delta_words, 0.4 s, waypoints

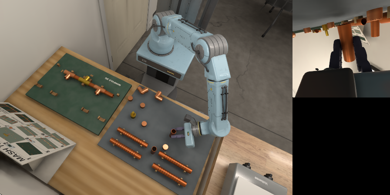R 183 826 273, -90 44 2, -2 0 -100, 20. Base. Camera 883, 6 88 47, 100 -7 0

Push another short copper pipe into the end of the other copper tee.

R left 70 up 60 away 43 tipnear 4 cw 28 tipright 12 close 20 B500500500
